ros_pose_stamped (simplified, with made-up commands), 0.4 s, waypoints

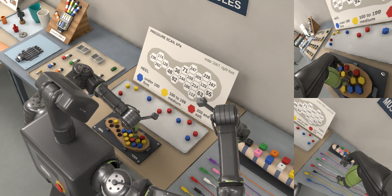R 425 -332 359, -18 3 -98, 98 -2 -18, 38, tips 15 21 124, 24 73 125, 6 73 125, -10 40 66, -21 39 59. L 403 126 54, -4 -5 -100, -58 -81 7, 23, tips 15 -23 125, 15 -79 127, 6 -43 74, -10 -40 66, -21 -39 60. Base. Camera -285 -708 1373, 48 51 -71, 70 -71 -4
right_pose: {position: {x: 0.4246, y: -0.3317, z: 0.3589}, orientation: {x: -0.712, y: -0.696, z: 0.056, w: 0.075}}
right_gripper: {position: 0.0377}
right_thumb: {thumb_x: 0.0150, thumb_y: 0.0207, thumb_z: 0.1241}
right_index: {index_x: 0.0237, index_y: 0.0733, index_z: 0.1252}
right_middle: {middle_x: 0.0063, middle_y: 0.0734, middle_z: 0.1254}
right_ring: {ring_x: -0.0096, ring_y: 0.0400, ring_z: 0.0656}
right_little: {little_x: -0.0212, little_y: 0.0388, little_z: 0.0593}
left_pose: {position: {x: 0.4027, y: 0.1263, z: 0.0541}, orientation: {x: 0.951, y: -0.306, z: -0.013, w: 0.031}}
left_gripper: {position: 0.0229}
left_thumb: {thumb_x: 0.0151, thumb_y: -0.0232, thumb_z: 0.1246}
left_index: {index_x: 0.0145, index_y: -0.0792, index_z: 0.1270}
left_middle: {middle_x: 0.0064, middle_y: -0.0431, middle_z: 0.0741}
left_ring: {ring_x: -0.0099, ring_y: -0.0403, ring_z: 0.0660}
left_little: {little_x: -0.0210, little_y: -0.0389, little_z: 0.0596}
base: {forward: 0.0000, left: 0.0000, turn_left: 0.000}

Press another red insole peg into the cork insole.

right_pose: {position: {x: 0.4231, y: -0.3325, z: 0.3592}, orientation: {x: -0.712, y: -0.696, z: 0.055, w: 0.075}}
right_gripper: {position: 0.0376}
right_thumb: {thumb_x: 0.0150, thumb_y: 0.0208, thumb_z: 0.1241}
right_index: {index_x: 0.0235, index_y: 0.0739, index_z: 0.1250}
right_middle: {middle_x: 0.0062, middle_y: 0.0735, middle_z: 0.1251}
right_ring: {ring_x: -0.0096, ring_y: 0.0403, ring_z: 0.0653}
right_little: {little_x: -0.0210, little_y: 0.0389, little_z: 0.0590}
left_pose: {position: {x: 0.4026, y: 0.1260, z: 0.0418}, orientation: {x: 0.951, y: -0.307, z: -0.013, w: 0.032}}
left_gripper: {position: 0.0189}
left_thumb: {thumb_x: 0.0150, thumb_y: -0.0224, thumb_z: 0.1243}
left_index: {index_x: 0.0150, index_y: -0.0708, index_z: 0.1260}
left_middle: {middle_x: 0.0063, middle_y: -0.0432, middle_z: 0.0737}
left_ring: {ring_x: -0.0099, ring_y: -0.0404, ring_z: 0.0655}
left_little: {little_x: -0.0207, little_y: -0.0389, little_z: 0.0597}
base: {forward: -0.0001, left: 0.0000, turn_left: 0.000}
